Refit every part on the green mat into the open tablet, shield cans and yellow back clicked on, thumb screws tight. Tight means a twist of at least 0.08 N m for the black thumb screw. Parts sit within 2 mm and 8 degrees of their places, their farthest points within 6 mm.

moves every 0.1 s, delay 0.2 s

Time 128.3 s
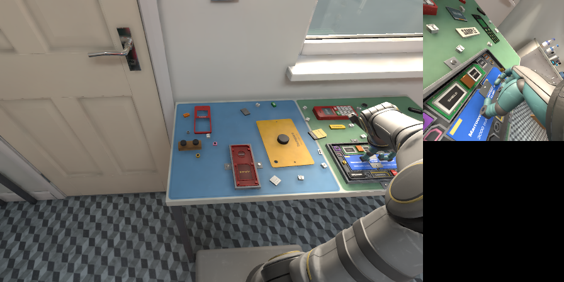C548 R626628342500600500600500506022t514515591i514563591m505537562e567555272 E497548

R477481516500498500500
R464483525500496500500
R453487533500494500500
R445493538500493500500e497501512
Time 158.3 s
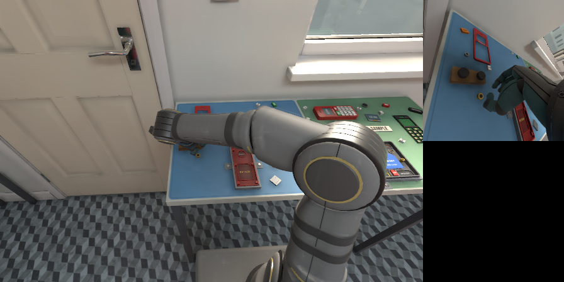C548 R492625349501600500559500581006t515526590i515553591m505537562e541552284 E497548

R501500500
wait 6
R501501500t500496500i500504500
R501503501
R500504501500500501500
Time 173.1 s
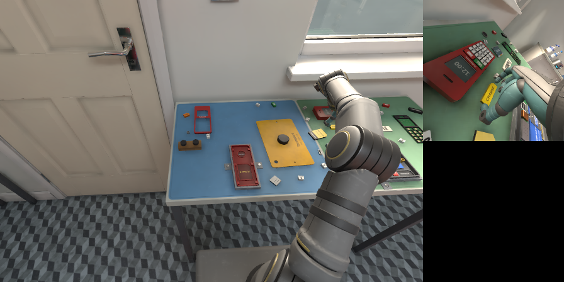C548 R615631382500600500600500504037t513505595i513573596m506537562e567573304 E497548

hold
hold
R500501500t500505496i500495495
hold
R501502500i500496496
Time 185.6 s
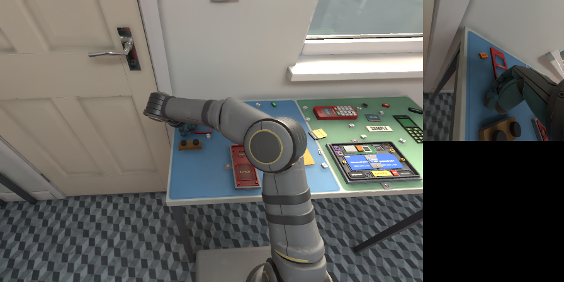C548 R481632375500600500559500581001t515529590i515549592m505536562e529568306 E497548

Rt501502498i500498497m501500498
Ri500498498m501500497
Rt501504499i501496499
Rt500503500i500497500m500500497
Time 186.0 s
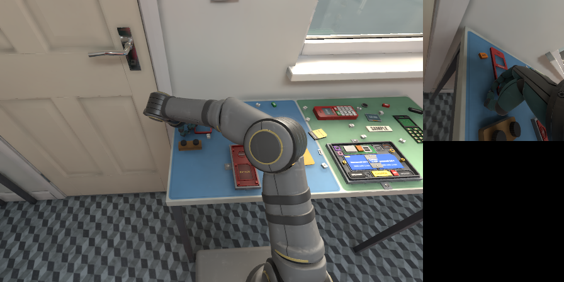C548 R481632375500600500559500581001t515528590i516547591m505536562e529568306 E497548

Rt500502500i500498500
Ri500498499m500500498
hold
R501499500
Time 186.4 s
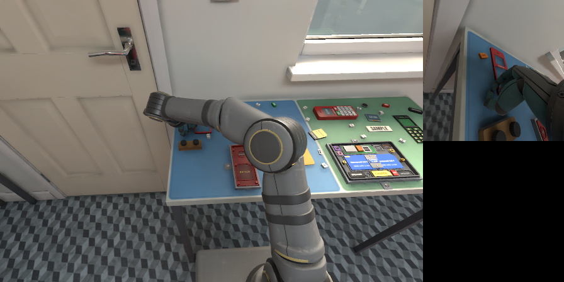C548 R481632375500600500559500581001t515528590i515547592m506536558e529568306 E497548

R501496500
R502491500500501500500
R508482500501502500500
R517475499501504500500
R534473497500507500500
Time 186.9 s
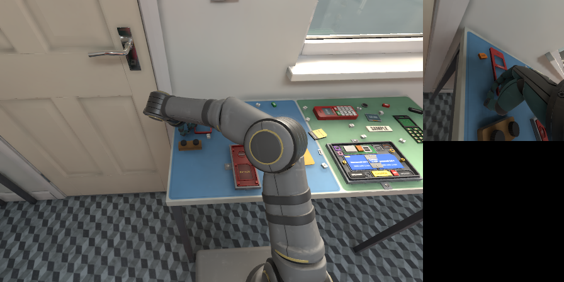C548 R481631375500600500559500581001t515528591i515547592m506536557e530568305 E497548

R550475495500510500500e525480481
R563482494500512500500
R570488493500514500500
R574494492499514500500t500504499i501497499
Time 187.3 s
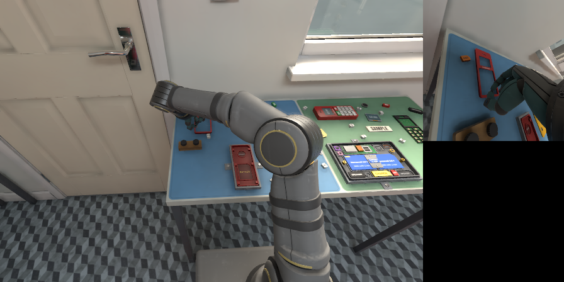C548 R490623374500600500564500577001t515528591i515547592m506536557e534563301 E497548

R575497491499514500500m500501500
R575499489499513500500t500504498m500501499
R574499487500513500500t500505498i500495498
R574499485500513500500m500500498
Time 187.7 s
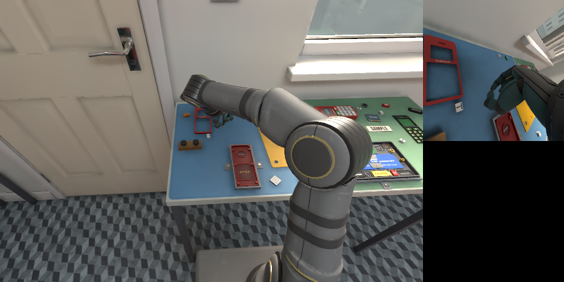C548 R514620372500600500575500566001t515528591i516547592m506536557e542556291 E497548

R574500484500513500500
R573500482500512499500i501495497
R572500479500512499500m500500499
R571500476500512499500
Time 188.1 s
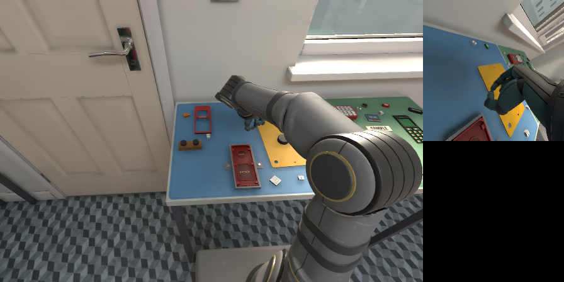C548 R539620367499600500584500554001t514528591i515547593m506537555e544551280 E497548

R570500474499512500500
R570500472499512500500
R569499470500512500500
R568499467500512500500
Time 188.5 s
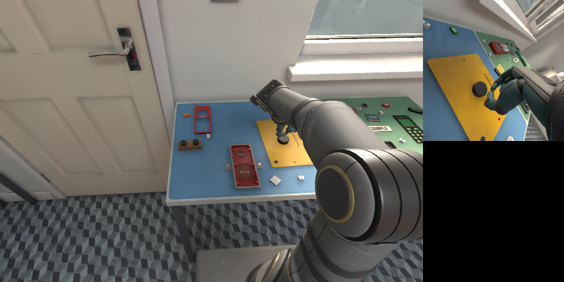C548 R563620360500600501591500541001t514528591i515547592m506537554e543549272 E497548

R566500465500512500500
R565500463500513500500
R564501462500513499500
R562503461500513499500
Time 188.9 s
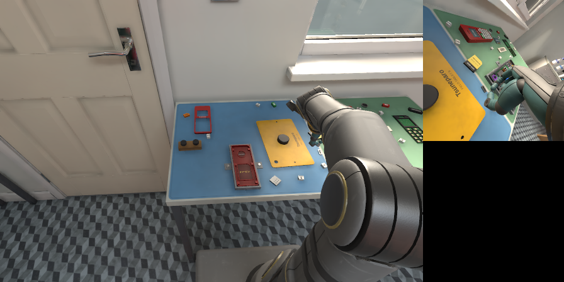C548 R586620349499600500596501528001t514528591i515547592m506537554e542548267 E497548

R558506463499512499500t501504498
R549510468499511500500i501496498
R538514475500509500500t501503498i501497498m500500501
R524515485m500500502
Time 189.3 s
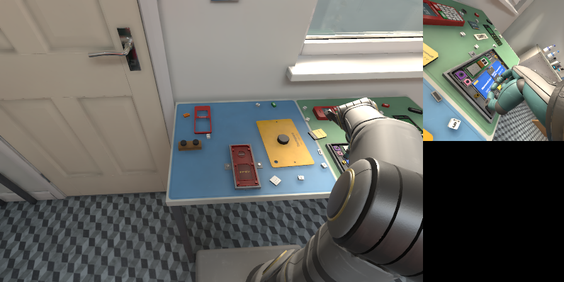C548 R607621337500600501599500514001t514528591i515547592m506537554e544548266 E497548

R512514492
R505509497
hold
hold
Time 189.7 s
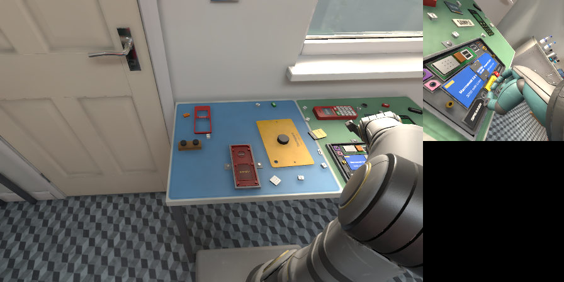C548 R617626330499600501600500506001t515528591i516547592m506537556e547548268 E497548

hold
hold
R500502503499501500500
R500505504
R500506504
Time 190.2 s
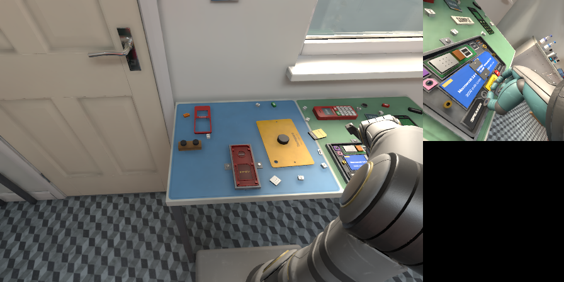C548 R617627329500600501600500506001t515528591i516547592m506537556e548548268 E497548

R500506502
R499505501
R499505500
R500504501
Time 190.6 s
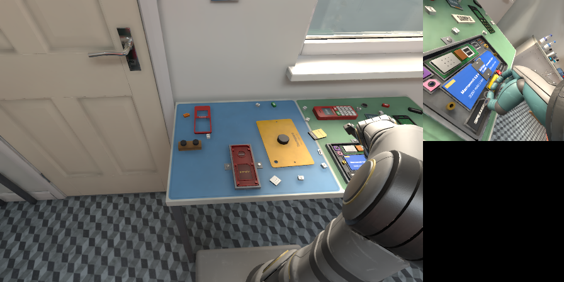C548 R617628330500600500600500505001t515528591i516547592m506537556e549549269 E497548

R500503501
R499502502
hold
R498501502t500505498m500500501
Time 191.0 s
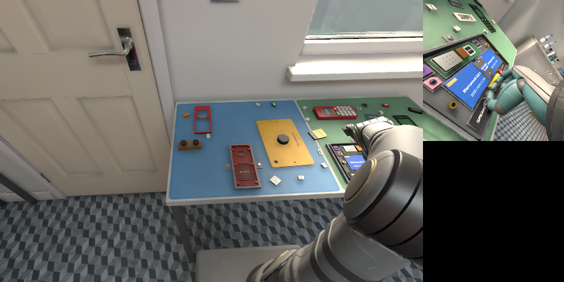C548 R617630331500600500600500505002t515528591i516546591m506537556e550549269 E497548

R498501502i500497499
Rm500500499
Ri500496499
R500502501t501505498m500500498
